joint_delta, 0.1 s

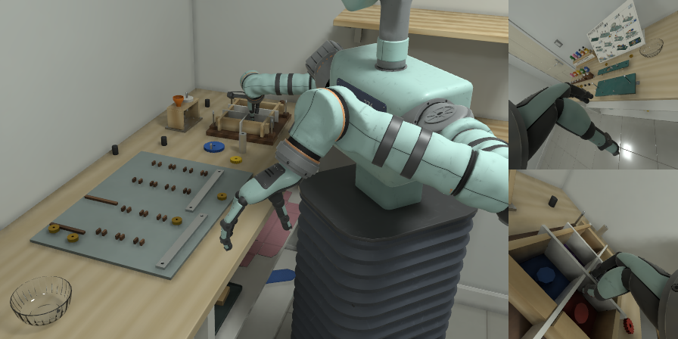R joints -43 43 44 95 52 -100 125, 1 -739 51, -1 -8 -100, -60 -80 8, 0, tips 14 32 104, 18 45 105, 5 43 106. L joints 70 88 -42 113 108 -94 74, 484 315 361, 0 0 -100, -100 0 0, 81, tips 13 10 103, 18 -89 104, 3 -90 105. Torso joints 295. Base. Camera 773 913 828, -37 -79 -48, -91 42 2

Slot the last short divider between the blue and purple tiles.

R502500498498498502500500t502516494i498491496m500492496
